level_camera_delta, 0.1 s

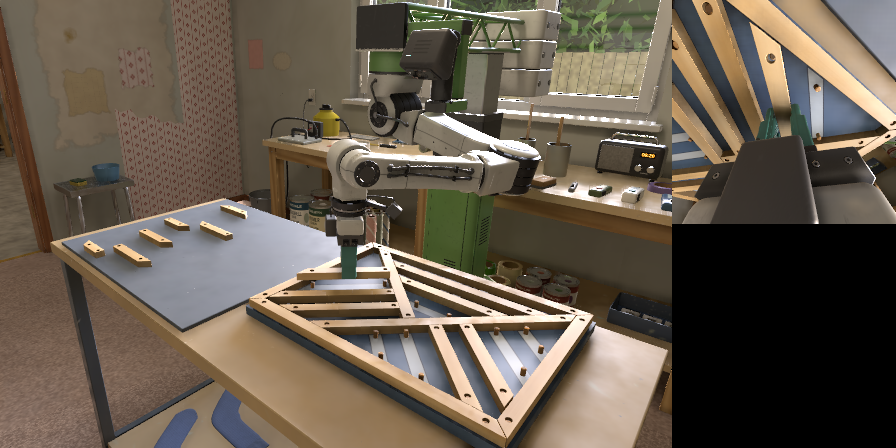R 27 407 835, 0 100 0, -5 0 100, 21. Base. Camera 468, 0 35 94, 100 0 0

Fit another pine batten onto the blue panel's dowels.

R500502500500500500479
